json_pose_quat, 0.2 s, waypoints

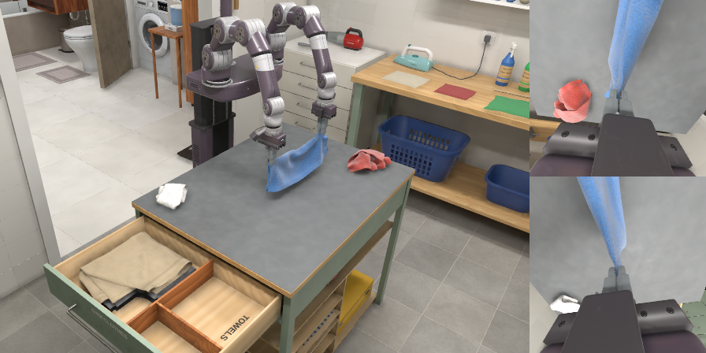R 455 -323 1023, 0 0 -100, 100 0 0, 5. L 461 34 1025, 1 0 -100, -100 1 -1, 6. Base. Camera 1362 -1584 1911, -51 69 -52, 79 61 4
{"right": {"position": [0.455, -0.323, 1.023], "rotation": [0.001, -0.706, -0.709, 0.001], "gripper": 0.005}, "left": {"position": [0.461, 0.034, 1.025], "rotation": [0.005, -0.703, 0.711, -0.002], "gripper": 0.006}, "base": [0.000, 0.000, 0.000]}

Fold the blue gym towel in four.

{"right": {"position": [0.454, -0.325, 1.010], "rotation": [-0.014, -0.706, -0.708, -0.007], "gripper": 0.006}, "left": {"position": [0.459, 0.036, 1.011], "rotation": [0.011, -0.703, 0.711, -0.017], "gripper": 0.008}}
